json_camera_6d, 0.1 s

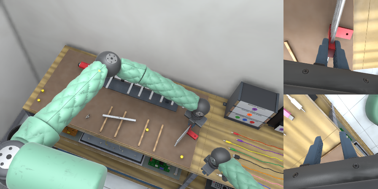R 340 387 1371, -7 51 86, -76 53 -37, 36. L 278 168 1484, -7 51 86, 75 59 -30, 12. Camera 1455, 7 -51 -86
{"right": {"position": [0.340, 0.387, 1.371], "rotation": [0.642, 0.682, -0.350, -0.764, 0.528, -0.371], "gripper": 0.036}, "left": {"position": [0.278, 0.168, 1.484], "rotation": [0.660, -0.620, 0.424, 0.748, 0.594, -0.296], "gripper": 0.012}}

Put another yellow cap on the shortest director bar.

{"right": {"position": [0.335, 0.381, 1.370], "rotation": [0.642, 0.682, -0.350, -0.764, 0.528, -0.371], "gripper": 0.036}, "left": {"position": [0.279, 0.161, 1.473], "rotation": [0.660, -0.621, 0.423, 0.748, 0.592, -0.299], "gripper": 0.000}}
